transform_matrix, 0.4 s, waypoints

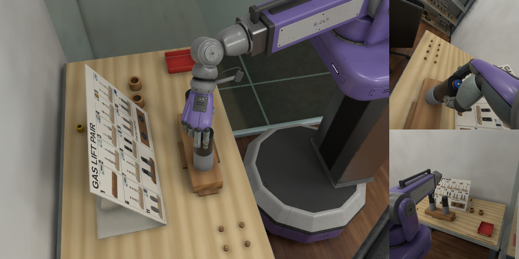R 564 226 939, 0 -2 -100, 38 93 -2, 42, tips 16 17 122, 24 74 123, 6 74 122, -8 30 74, -17 31 66. Base. Camera 697 779 1709, -12 -60 -79, -98 20 -1
matrix: -0.927 0.376 -0.004 0.564 0.376 0.926 -0.023 0.226 -0.005 -0.023 -1.000 0.939; gripper: 0.042; thumb: 0.016 0.017 0.122; index: 0.024 0.074 0.123; middle: 0.006 0.074 0.122; ring: -0.008 0.030 0.074; little: -0.017 0.031 0.066
base: 0.000 0.000 0.000

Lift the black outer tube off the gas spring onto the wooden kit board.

matrix: -0.927 0.375 -0.017 0.566 0.375 0.924 -0.080 0.236 -0.014 -0.081 -0.997 0.942; gripper: 0.027; thumb: 0.020 0.060 0.105; index: 0.021 0.048 0.117; middle: 0.005 0.050 0.114; ring: -0.008 0.029 0.069; little: -0.016 0.030 0.060
